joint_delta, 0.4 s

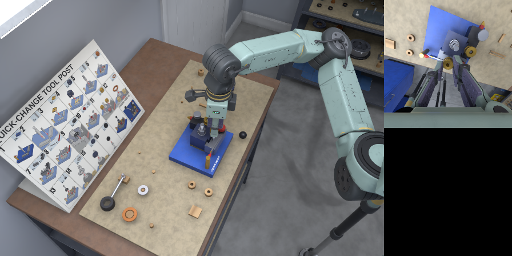R joints 58 107 -69 113 -65 102 39, 630 17 143, -1 0 -100, 37 -93 0, 21. Torso joints 584. Base. Camera 421 551 906, 28 -53 -80, -87 -48 1

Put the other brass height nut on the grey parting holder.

R502497498505497497502491 B500500500
